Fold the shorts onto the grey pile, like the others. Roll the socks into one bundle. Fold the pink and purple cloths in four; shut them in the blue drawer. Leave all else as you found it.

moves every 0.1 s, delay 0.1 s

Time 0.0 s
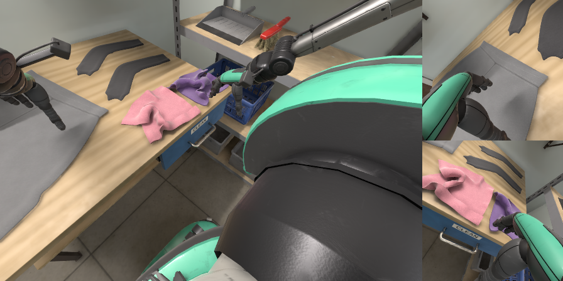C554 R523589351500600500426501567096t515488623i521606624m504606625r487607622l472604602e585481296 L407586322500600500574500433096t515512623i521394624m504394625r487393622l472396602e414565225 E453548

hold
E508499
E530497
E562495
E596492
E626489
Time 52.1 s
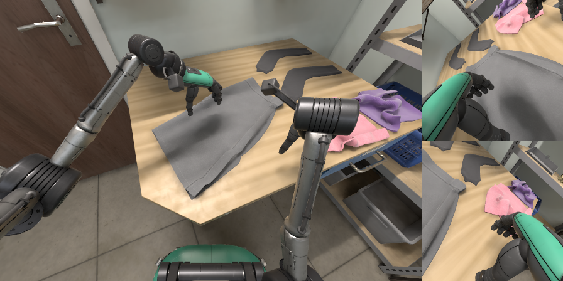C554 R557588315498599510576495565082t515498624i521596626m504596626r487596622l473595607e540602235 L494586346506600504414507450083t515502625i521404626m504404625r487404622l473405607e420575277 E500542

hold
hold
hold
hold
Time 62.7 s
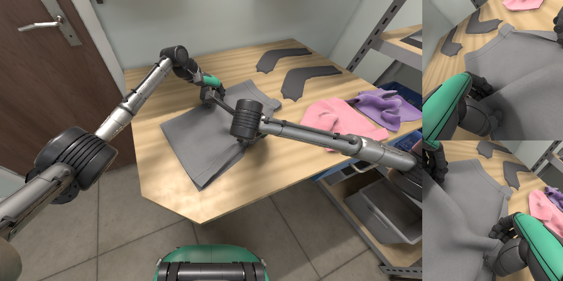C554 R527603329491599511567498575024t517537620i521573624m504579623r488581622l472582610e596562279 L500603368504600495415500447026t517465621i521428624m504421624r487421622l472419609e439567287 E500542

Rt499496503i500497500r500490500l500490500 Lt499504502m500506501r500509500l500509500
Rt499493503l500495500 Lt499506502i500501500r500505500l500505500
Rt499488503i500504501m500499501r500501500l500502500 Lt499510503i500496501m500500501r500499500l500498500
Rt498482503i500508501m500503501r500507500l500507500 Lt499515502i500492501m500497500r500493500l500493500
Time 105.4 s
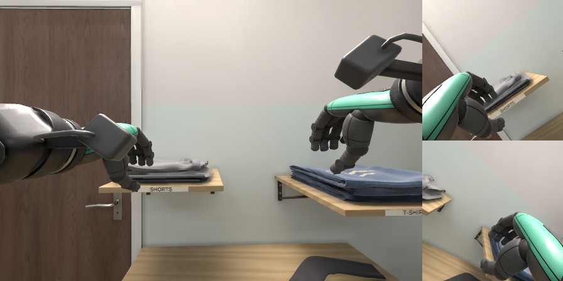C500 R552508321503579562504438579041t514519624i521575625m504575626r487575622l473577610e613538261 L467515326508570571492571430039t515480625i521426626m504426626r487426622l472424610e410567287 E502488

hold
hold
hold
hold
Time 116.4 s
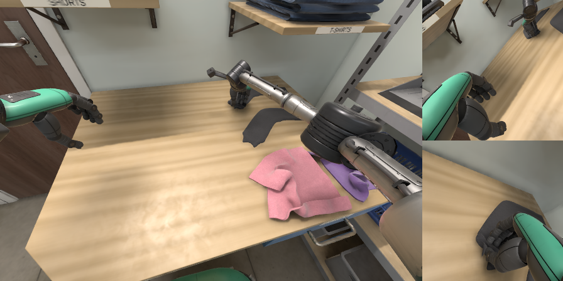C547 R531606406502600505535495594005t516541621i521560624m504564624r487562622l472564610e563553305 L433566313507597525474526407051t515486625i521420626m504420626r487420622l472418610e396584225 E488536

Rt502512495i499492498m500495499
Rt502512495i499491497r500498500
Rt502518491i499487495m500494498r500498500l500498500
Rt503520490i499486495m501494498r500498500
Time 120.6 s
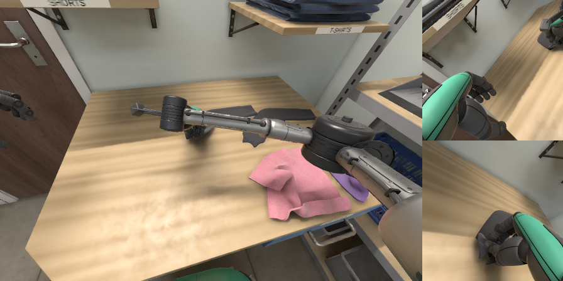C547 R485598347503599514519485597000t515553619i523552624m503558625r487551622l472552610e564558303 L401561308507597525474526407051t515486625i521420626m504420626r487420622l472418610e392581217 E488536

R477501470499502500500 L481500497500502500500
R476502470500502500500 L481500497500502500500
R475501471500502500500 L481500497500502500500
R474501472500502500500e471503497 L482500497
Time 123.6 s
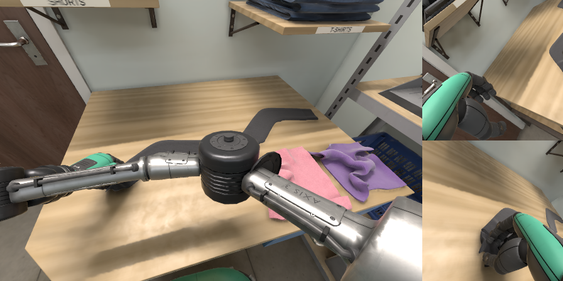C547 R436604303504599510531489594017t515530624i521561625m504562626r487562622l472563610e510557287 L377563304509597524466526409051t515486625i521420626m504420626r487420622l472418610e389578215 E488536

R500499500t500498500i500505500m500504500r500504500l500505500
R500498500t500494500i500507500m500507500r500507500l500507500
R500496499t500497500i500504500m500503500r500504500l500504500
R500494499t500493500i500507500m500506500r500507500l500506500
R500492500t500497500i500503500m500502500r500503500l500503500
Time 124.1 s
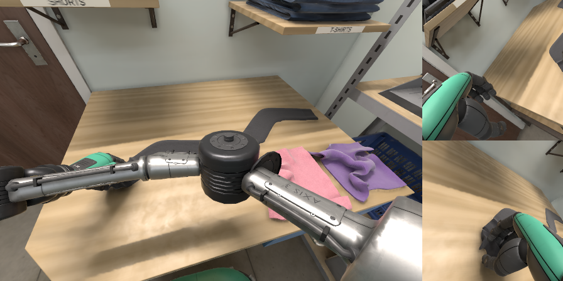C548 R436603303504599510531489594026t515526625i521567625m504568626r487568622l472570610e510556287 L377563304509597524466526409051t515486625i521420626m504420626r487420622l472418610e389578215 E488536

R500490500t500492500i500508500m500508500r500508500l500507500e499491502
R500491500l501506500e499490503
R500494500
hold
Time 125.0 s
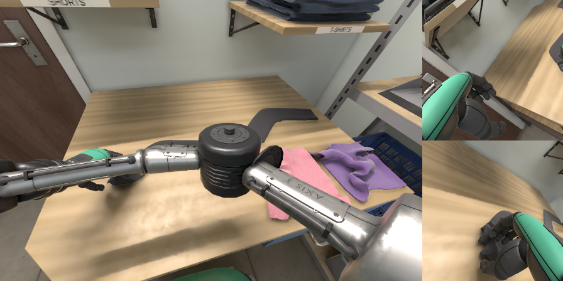C547 R436599303504599510531489594043t515518625i521576625m504576626r487577622l473579610e510552289 L377563304509597524466526409051t515486625i521420626m504420626r487420622l472418610e390578215 E488536

R518476513504494499500e520481520 L505505501
R526472517505492498500e529476525 L508506501
R535476521504492498500e537475527 L512508502
R540484522503493499500e543481525 L514508502499500500500
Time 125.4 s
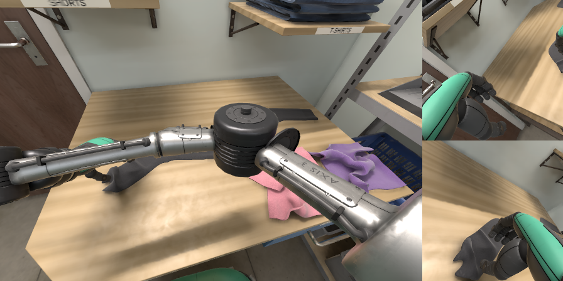C547 R442591308504599516524484596043t515518625i521576625m504576626r487577622l473579610e517546295 L378565304509597524466526409051t515486625i521420626m504420626r487420622l472418610e391579215 E488536

R545490521502495499500e548482522 L517508503
R547493520501495499500e550474519 L519509504499500501500
R550493521501495499500e554474515 L522509505499500501500
R552494521501495500500e557483510 L524509506
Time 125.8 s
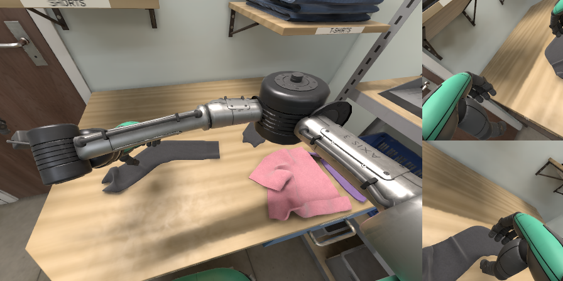C547 R459586317503598520515480597043t515518625i521576625m504576626r487577622l473579610e536537305 L385569305509597523466525409051t515486625i521420626m504420626r487420622l472418610e393582214 E488536

R554495520501495500500e561491505 L526508506499500500500
R555496520502495499500e563493500 L528508507498500500500
R555497521502495499500e564494494 L530507507
R555498521501496499500e564495488 L531507508499500501500
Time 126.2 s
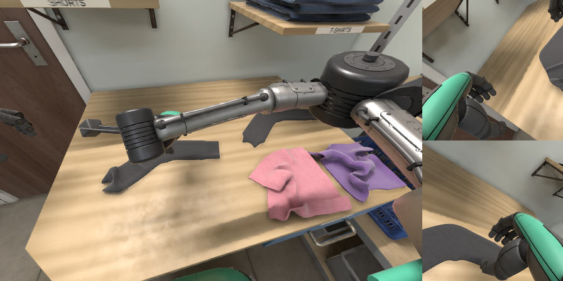C547 R480584325501598522508478597043t515518625i521576625m504576626r487577622l473579610e560532308 L395573308508597521466523409051t515486625i521420626m504420626r487420622l472418610e395584214 E488536

R554498521501496500500e563496482 L531507508499500501500
R553499520501496500500e562498477 L532507508499501500500
R553499521501496500500e558499472 L535507508499501500500
R553500522500497499500e552501469 L537506510499502500500
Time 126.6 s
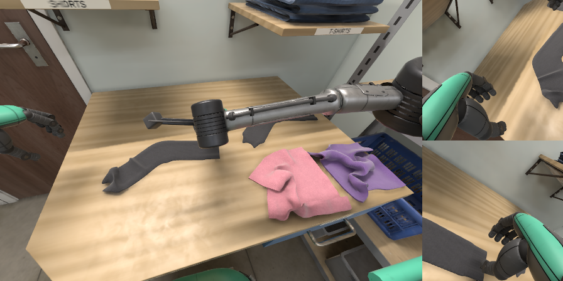C547 R502584334500597524502476597043t515518625i521576625m504576626r487577622l473579610e586530301 L407576312507598519466521408051t515486625i521420626m504420626r488420622l472418610e397586216 E488536

R553500523e549502466 L540505511499502501500
R554500522499498500500e544503462 L543505512499502501500
R555501522e541504460 L547505513499502500500
R555501522499498500500e535504460 L549504514499502500500
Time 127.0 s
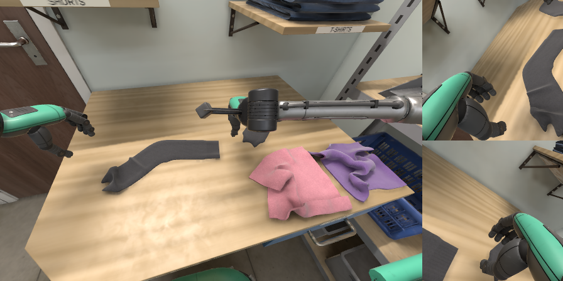C548 R523584343500597523498477597043t515518625i521576625m504576626r487577622l473579610e607531288 L423579316507598517463518409051t515486625i521420626m504420626r488420622l472418610e399587221 E488536

R553502523 L551505514498502500500
R552501523500498500500 L551504515499502501500
R551503522500498500500 L552506515499502501500
R550502522499498500500 L553505515499502500500
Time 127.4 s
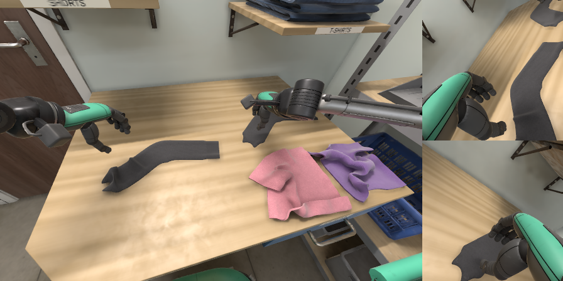C547 R547585354499598522495478597043t515518625i521576625m504576626r487577622l473579610e620533270 L446581323506599515460516410051t515486625i521420626m504420626r488420622l472418610e405588235 E488536

R548502521 L553504514499502500500
R545502521499499500500 L553505515499502500500
R542503521499499500500 L552505515499503501500
R540502521499499500500 L552505514e532501526
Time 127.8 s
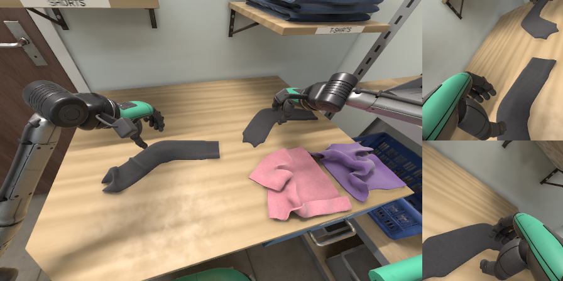C547 R564586362499598520493480598043t515518625i521576625m504576626r487577622l473579610e623534264 L464583328506599513458514410051t515486625i521420626m504420626r488420622l472418610e413589245 E488536

R538503522498500500500 L552505514499502500500
R537504522498500500500 L553505514499502500500e528492526
R535505522498500500500 L553505515499503501500e516481529
R534507521497500500500 L553505515499503501500e510472532
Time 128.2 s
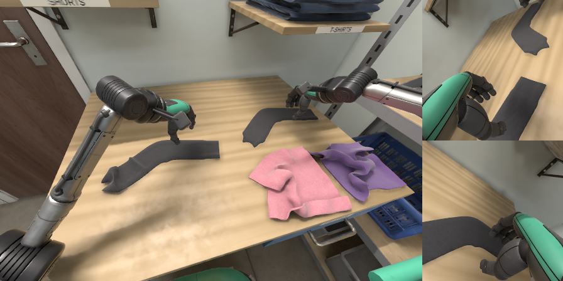C547 R579587370499598518492482598043t515518625i521576625m504576626r487577622l473579610e623534264 L486585334505599510455511411051t515486625i521420626m504420626r488420622l472418610e425587256 E488536

R533507520497500499500 L553506515499503500500e516473530
R531507520498500499500 L552507516499502500500e529481524
R530508518498501499500 L553508516498502500500e539487519
R528508517498501500500e492497515 L553508515498502500500e538483519
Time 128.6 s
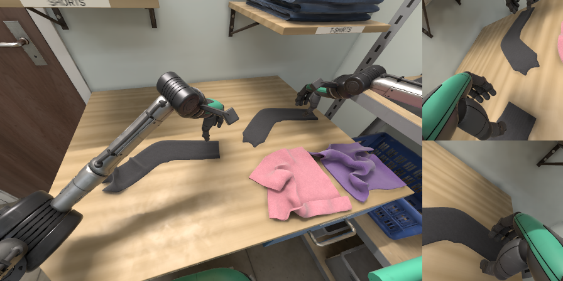C547 R593590379499599513492487599043t515518625i521576625m504576626r487577622l473579610e621534268 L507588341504600508452509413051t515486625i521420626m504420626r488420622l472418610e433577268 E488536

R526508515497500500500 L552510515499502500500e532473520
R524508514497500500500 L550512516499501500500e529465520
R521511511496500499500 L548515516499501500500e532463517
R519512509496500499500 L544517515498500500500e535466513
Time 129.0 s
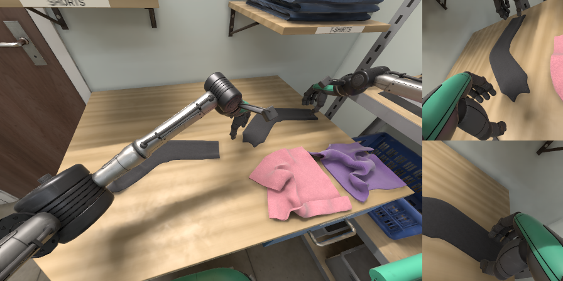C547 R603594385499600509492491599043t515518625i521576625m504576626r487577622l473579610e618533275 L528592347502600505449506414051t515486625i521420626m504420626r488420622l472418610e447567276 E488536

R513509507496500499500 L533514511499500500500e530473507
R508506504 L521509508e521482503
R503501502 L510503504e510491501
hold
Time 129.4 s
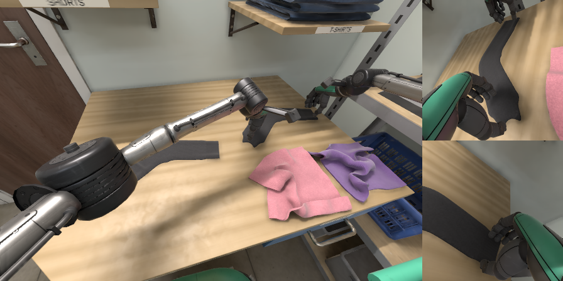C547 R609598388500600504492496600043t515518625i521576625m504576626r487577622l473579610e614534280 L542598352501600503449503414051t515486625i521420626m504420626r488420622l472418610e460555280 E488536

hold
L499500500
hold
R500501500 L500501500
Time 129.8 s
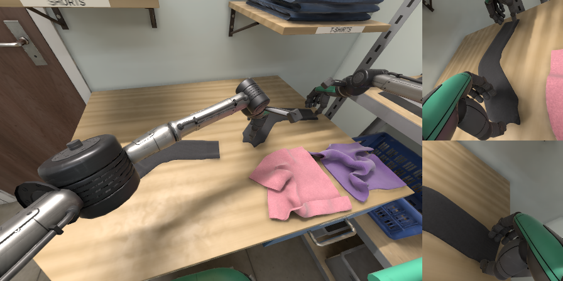C547 R609598388500600504492496600043t515518625i521576625m504576626r487577622l473579610e614534280 L543598352502600503449504414051t515486625i521420626m504420626r488420622l472418610e461555280 E488536

R500503500 L501503500
R501507500499500500500 L502507500499501500500e503495501
R502511500 L503512501499502501500e504492501
R501513501 L503512502e504493501
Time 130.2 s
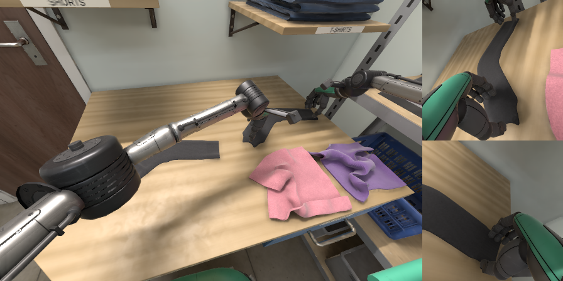C547 R610600388500600503492497600043t515518625i521576625m504576626r487577622l473579610e613535281 L543600353502600503449503414051t515486625i521420626m504420626r488420622l472418610e461555280 E488536

R500512501 L502512500500502500500e502497501
R500509500 L501509500e500498500
R500507500 L500507500e500498500
R500505499 L500505500e500498501
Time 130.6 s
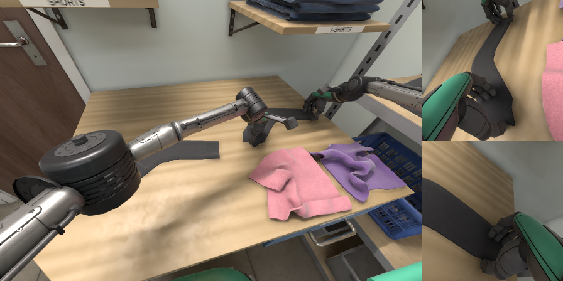C547 R610605389500600503492497600043t515518625i521576625m504576626r487577622l473579610e612537282 L544605353501600502446503416051t515486625i521420626m504420626r488420622l472418610e462552280 E488536

R500503500 L500503500e500496501
Le500497501
Rm500500499
Lt500500499m501500499
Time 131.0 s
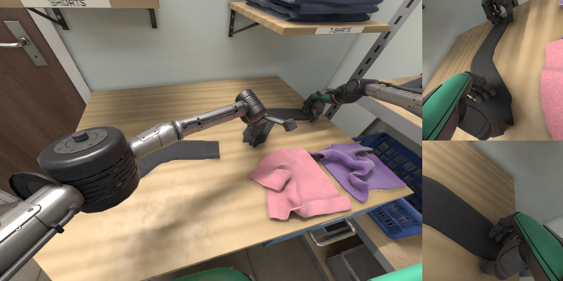C547 R610606389500600503492497600043t515518624i521576625m504576626r487577622l473579610e612537282 L544606353502600502446503416051t515486625i521420626m504420626r488420622l472418610e462551281 E488536

Rt501499500
hold
Rt501502500i500498500m500498500r500498500 Lt500497500i500503500m500503500r500503500l501501500
Rt500504500m500500501r500494500l500494500 Lt500496500m500501500r500506500l501506500
Rt501510499i500495499m500499500 Lt501487499i500506499m500502500
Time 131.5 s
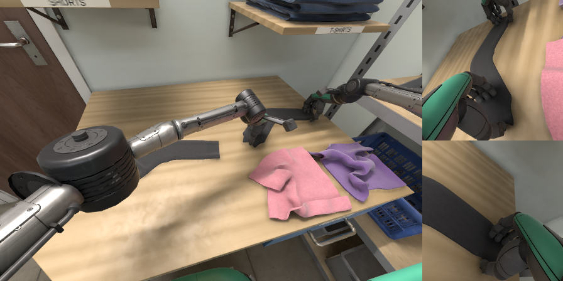C547 R610606389500600503492497600042t515518624i521575625m504575625r487576622l473579610e612537282 L544606353502600502446503416050t515486624i521421626m504422625r488421622l472418610e462551281 E488536

Rt501516497i500493499m500497499r500496500l500495499 Lt502480497i500510498m500504499r500504500l500505500
Rt501516497i500492499m500495499r500497500l500497499 Lt502478496i500511498m500506499r500503500l500503500
Rt501516496i500491498m500494499r500497500l500497500 Lt501481495i500512498m500508499r500504500l500504500
Rt501508498i500493499m500495500r500496500l500496500 L499501500t500492498i500507499m500506500r500505500l500505500
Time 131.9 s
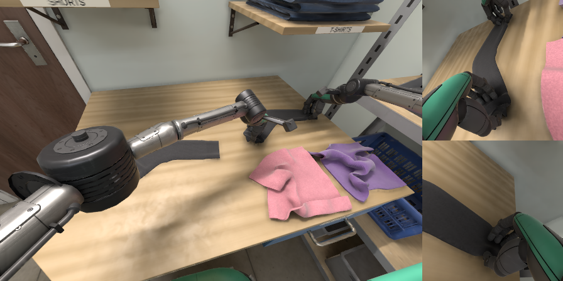C547 R610606389500600503492497600017t516536621i521566624m504571624r487569622l473571609e612537282 L544606353502600503446503416017t517462620i521433624m504428624r488428622l473426610e462551281 E488536

Rt500505499i500495499m500495500r500496500l500496500 Lt500498500i500505500m500505500r500506500l500506500
Rt500500501i500498500r500496500l500496500 Lt499504503i500501501r500506500l500506500
Rr500496500l500496500 Lt499505503m500502501r500505500
Rt500498501i500499501m500499500 Lm500502501r500504500l500504500
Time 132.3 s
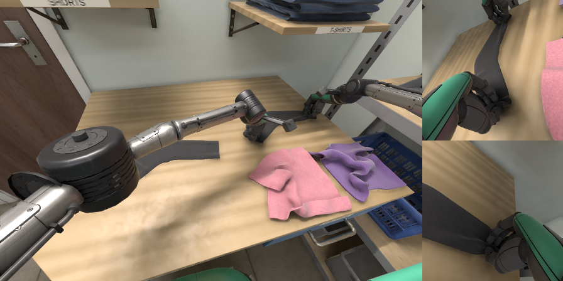C547 R610606389500600503492497600009t516539621i521562623m504566624r487565622l473567609e612537282 L544606353502600503446503416012t516462621i521437624m504432624r488434622l473432610e462551281 E488536

Rt500501500i500498500m500498500r500497500l500497500 Lt500501500i500502500m500503500r500503500l500503500
Rt500505499i500496500m500497500 Lt500497499i500503500m500503500r500503500l500503500
Rt500509498i500494499m500496500r500498500l500498500 Lt501495499i500504500m500503500
Rt501514495i499491498m500495499r500498500l500498500 Lt501488496i499508498m500505499r500502500l500502500
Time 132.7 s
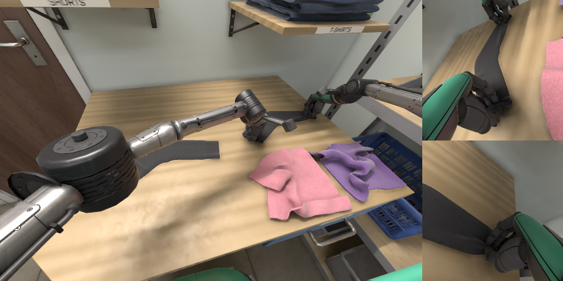C547 R610606389500600503492497600005t516541621i521559624m504564624r487561622l473563609e612537282 L544606353502600503446503416011t516463622i521438624m504435624r488438622l473436610e462551281 E488536

Rt502516493i499490496m500493498r500497500l500497500 Lt502483493i499511496m500506498r500502500l500502500
Ri499489496r500497500l500497500 Lt502481492i499512496m500507498r500502500l500503500
Rt502517492i500487495m500495499r500497500l500497500 Lt502482492i500512496r500502500
Rt503519491i500485495m500495499 Lt503481491i500514496m500506499r500502500
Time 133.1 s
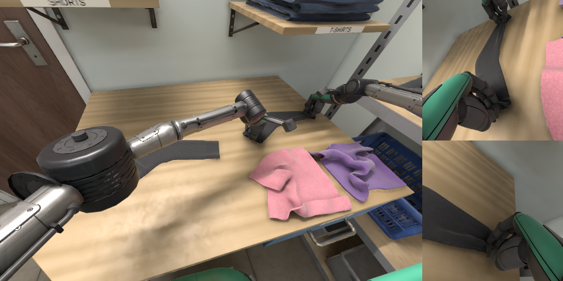C547 R610606389500600503492497600000t516545620i520559624m504558623r487558622l473560609e612537282 L544606353502600503446503416001t516457621i520441624m504440623r488441622l473439610e462551281 E488536

Rt503519490r500498500 Lt503480490i500515495m500506498r500503500l500502500
Rt503520490i499484494m500494498r500498500l500498500 Lt502479490i499516494m500507498l500503500
Ri498483494m501493498r500498500l500498500 Lt502478489i498516494m500507498r500503500
Rl500498500 Li498517494l500502499
Rt504520489i499482493r500498500l500498500 Lm500507497r500502500l500502500
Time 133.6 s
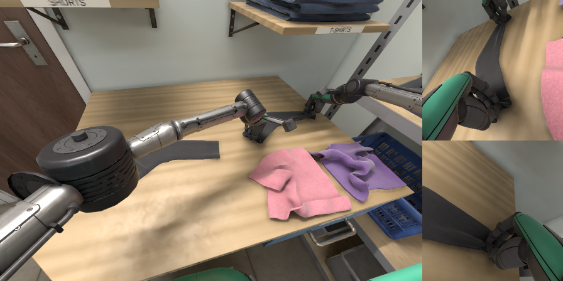C547 R610606389500600503492497600000t515546620i520558625m504557624r487555622l472557609e612537282 L544606353502600503446503416000t516456621i520441625m504442624r488445622l472443609e462551281 E488536

Rt504521489m500493497l500498500 Lt503477488i500518493
Ri499482492r500498500 Li500518493m501507497r500502500
Lt503476488l500501500
Ri498482493m500492497l500499500
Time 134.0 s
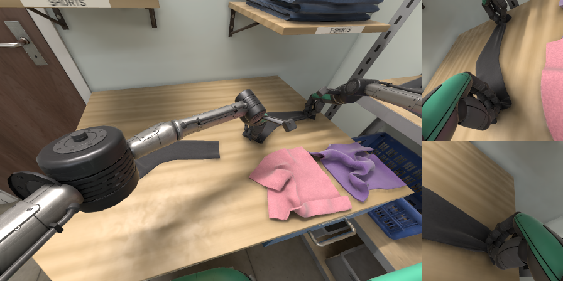C547 R610606389500600503492497600000t514547620i521557625m504557624r487553622l472555609e612537282 L544606353502600503446503416000t516457621i520441625m504443624r488447622l472444610e462551281 E488536

Li500519493m500507497
Rt505521489 Lm500508497l500501500
R500501500i499482492r500499500 L500501500t503475487
R500498500t505522489 L500499499r500501500l500501500
R499494499501500500500i498482492m501492496 L500494499501500500500t502474487i496519492m500508497
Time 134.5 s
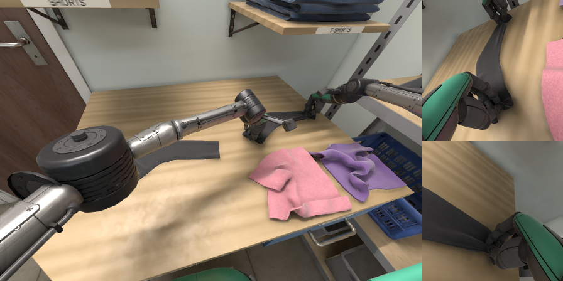C547 R610606389500600503492497600000t515548620i523556625m504557625r487552622l472554609e612537282 L544606353502600503446503416000t517457622i523442626m504444624r488447622l472445610e462551281 E488536

R498488499502500500500l500499500 L499488499502500499500i496519492r500501500l500501500
R497483498503500500500m501491496r500499500 L497483498502500498500
R497480497503500501500 L496481497502500498500i501521492r500501500
R495480496505500501500 L493480496503499498500m501508496l500501500
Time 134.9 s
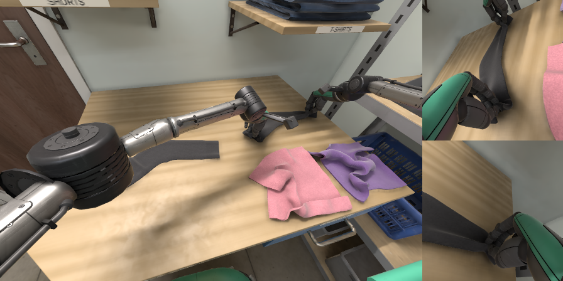C548 R609602388500600505492495600000t514548620i522556625m504557625r487551622l472553609e614535280 L544602353503600505446506416000t515456622i519441626m504444625r488448622l472446610e459550281 E488536

R492479494509500501500 L491478494504498498500t504474487i500521491m501509496r500501500
R487477492512500501500 L486477493505497497500i499521491
R482476489512500501500 L482476491505497497500r500501500e469492502
R478476487512500501500 L478476489505496497500i504522491l500501500
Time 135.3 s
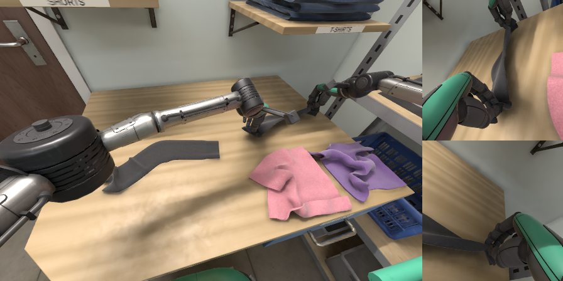C548 R606593386499599517492483598000t514548620i522556625m504557625r487551622l472553609e619534272 L540593351506599510449512415000t515456622i516441626m504444625r488449622l472447610e450548283 E488536

R475478486512500501500 L475477487505496497500
R474480486512500501500t505522488 L473480487505497497500t504474486
R473484486512500501500 L473483487505497497500r500501500
R473488486510500501500 L472487487504497497500t501474486m500505498
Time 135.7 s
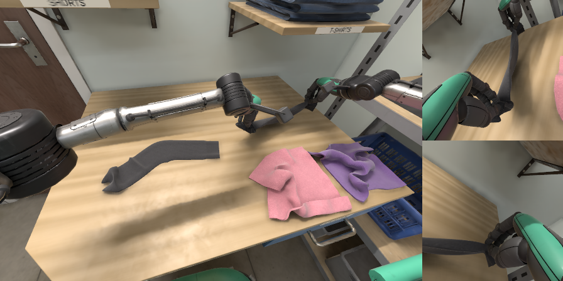C547 R597584382498594533493467594000t514548621i522556625m504557625r487551622l472553609e624534263 L531584346510598519454521414000t519455622i522441626m504448623r488450622l472448610e436546282 E488536

R472491487507500501500i497482492 L473491487503498498500e469498492
R472492488 L472493488
R471494487502500500500i499481492 L471494488501500500500i497523491m501504498l501501500
R470495486501501500500t507522488 L469494487t501474486
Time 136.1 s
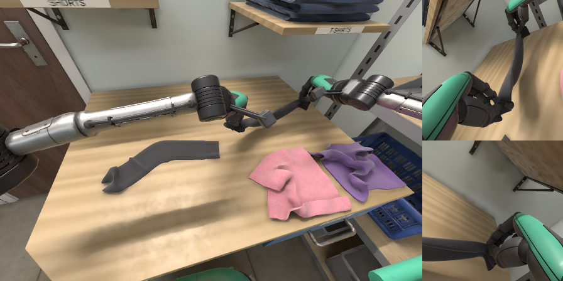C547 R586579377497590543493457590000t512548620i517557625m504557625r487551622l472553609e626535258 L520580341512596524457527414000t519455622i522441626m504450623r488451622l472448610e423546279 E488536

R469496486 L468495486501500500500
R467495486501501500500l500499500 L467495486t501475486i490518492m500505497r500501500
R466496485 L466496486501500500500e466498480
R464496484501501500500m501490495 L464497485e465496477
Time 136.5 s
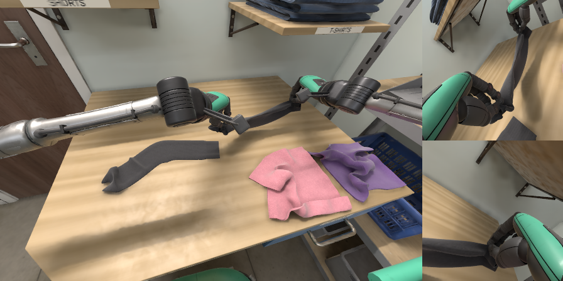C547 R573578371498589545494455589000t512548620i517557625m504557625r487551622l472553609e625535259 L507578336513596526457529414000t518452621i527445626m504449623r488451622l473449610e411546273 E488536

R463497484 L463497484500500499500t503478487i498523490e466496474
R462497484501500500500 L463498485500500499500m501507498e467497471
R463499484501500500500 L463498485e468497469
R468500486501501500500 L468499487501501500500e474497472
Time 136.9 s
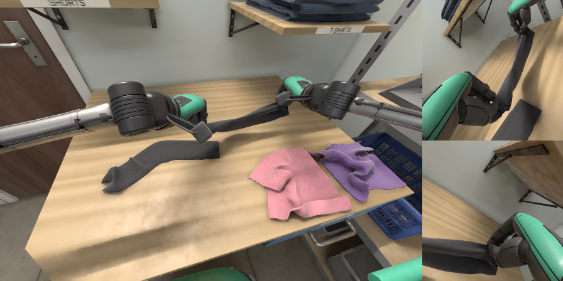C547 R559576365498589546495454589000t512548620i517557625m504557625r487551622l472552609e624535263 L492576330514595527458530415000t516451621i521442627m503448624r488452622l473449610e397545262 E488536

R477500490 L477499490l500501500
R487499494 L487500495500500500500
L494500498
L499500499
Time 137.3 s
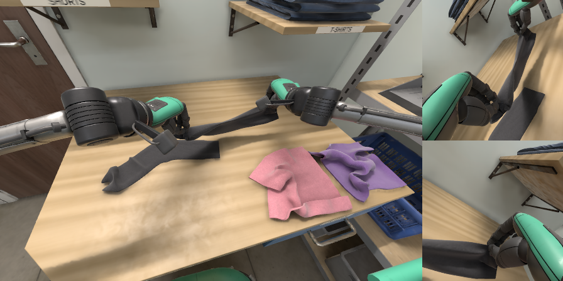C548 R549576360498588547496453588000t512548620i517557625m504557625r487551622l472552609e622534268 L483576325514595528457531415000t516451621i522442627m503448624r488452622l473450610e389544253 E488536

hold
R500500500
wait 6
R498500500 L499500500
R491500499e497496507 L491500500
